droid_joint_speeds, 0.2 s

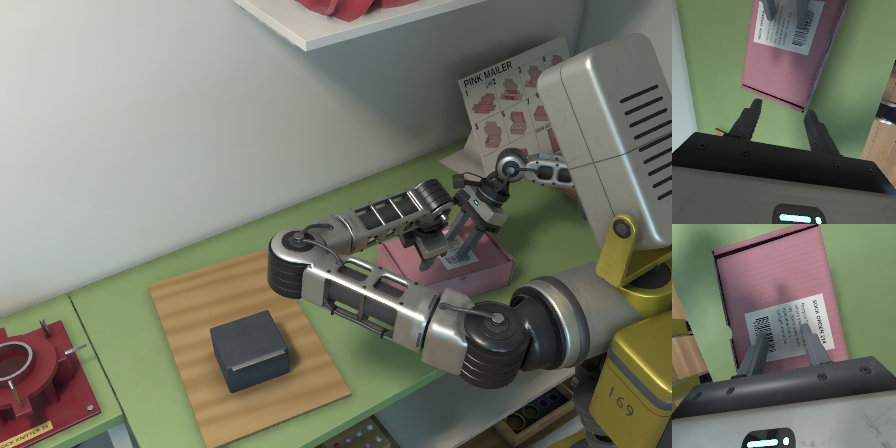R joints 72 28 -79 81 -88 65 -40, 512 -30 91, 4 50 -87, 100 -5 2, 46. L joints 96 42 -98 120 -110 71 -10, 450 104 165, 40 -14 -91, -92 -1 -40, 60. Torso joints 407. Base. Camera -439 636 1060, 72 -29 -63, -39 -92 -2

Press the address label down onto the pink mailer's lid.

[-0.01, 0.01, 0.00, 0.00, 0.00, 0.00, -0.01, 0.58, 0.03, 0.48, 0.16, -0.37, 0.95, 0.02, -1.04, 0.46, 0.000, 0.000, 0.000, 0.00]
